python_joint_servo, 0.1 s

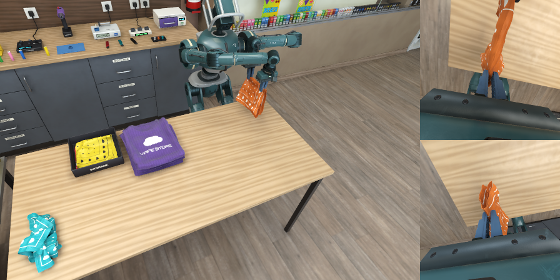R joints 111 -6 -94 58 -64 100 64, 463 77 270, -10 -1 -99, 0 -100 1, 5. L joints 115 33 -85 123 112 -94 92, 322 79 267, 11 0 -99, 0 -100 0, 9. Torso joints 353. Base. Camera 1435 -766 1102, -61 33 -72, 42 90 6
right.servo_j([1.937, -0.097, -1.635, 1.007, -1.118, 1.738, 1.124])
right.gripper.move(0.005)
left.servo_j([2.008, 0.570, -1.477, 2.152, 1.950, -1.636, 1.607])
left.gripper.move(0.009)
torso.move(0.353)
base.move(0.000, 0.000, 0.000)

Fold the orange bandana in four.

right.servo_j([1.936, -0.182, -1.634, 0.901, -1.120, 1.749, 1.106])
right.gripper.move(0.004)
left.servo_j([2.022, 0.648, -1.490, 2.189, 1.957, -1.642, 1.569])
left.gripper.move(0.005)
